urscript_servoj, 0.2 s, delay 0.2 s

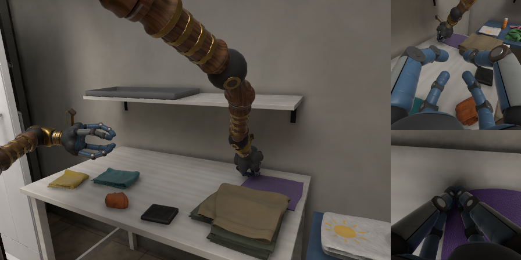R joints 23 66 -132 40 40 -18 -147, 939 -329 25, 65 -8 -76, -54 -74 -39, 1, tips 0 -11 184, 11 -2 184, 3 10 184, -14 -3 182. L joints 33 -18 -4 112 82 -90 50, 506 142 249, 49 -86 -13, -57 -43 70, 44, tips 0 32 179, 32 0 179, 0 -32 179, -32 0 179. Torso joints 543. Base. Camera -216 -629 545, 85 45 -25, 46 -89 -3
servoj([0.4067, 1.1543, -2.3057, 0.7060, 0.7017, -0.3195, -2.5736]) # right
rq_move(253) # right
set_thumb([0.000, -0.011, 0.184]) # right
set_index([0.011, -0.002, 0.184]) # right
set_middle([0.003, 0.010, 0.184]) # right
set_ring([-0.014, -0.003, 0.182]) # right
servoj([0.5679, -0.3064, -0.0705, 1.9621, 1.4231, -1.5693, 0.8693]) # left
rq_move(198) # left
set_thumb([0.000, 0.032, 0.179]) # left
set_index([0.032, 0.000, 0.179]) # left
set_middle([0.000, -0.032, 0.179]) # left
set_ring([-0.032, 0.000, 0.179]) # left
set_torso([0.543])
set_base([0.000, 0.000, 0.0000])

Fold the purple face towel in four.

servoj([0.4061, 1.1538, -2.3068, 0.7056, 0.7046, -0.3177, -2.5751]) # right
rq_move(255) # right
set_thumb([0.000, 0.016, 0.170]) # right
set_index([-0.023, 0.000, 0.164]) # right
set_middle([0.000, -0.018, 0.162]) # right
set_ring([0.016, 0.000, 0.163]) # right
servoj([0.5678, -0.3068, -0.0705, 1.9636, 1.4231, -1.5694, 0.8702]) # left
rq_move(197) # left
set_thumb([0.000, 0.031, 0.178]) # left
